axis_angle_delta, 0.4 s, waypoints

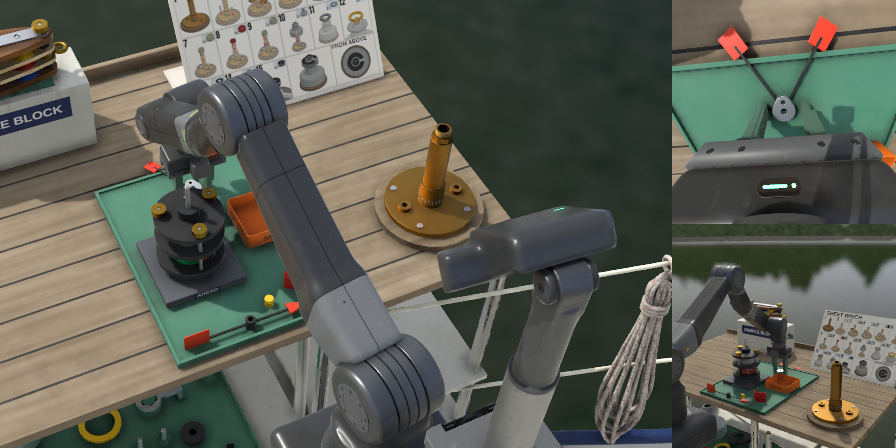R 735 17 22, 7 0 -100, -1 -100 0, 46. Base. Camera -601 515 1580, 56 -34 -76, -46 -89 6

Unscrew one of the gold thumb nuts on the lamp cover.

position: 0.0 0.0 1.8; rotation: -0.01 0.06 -1.00 0.8
base: 0.0 0.0 0.0
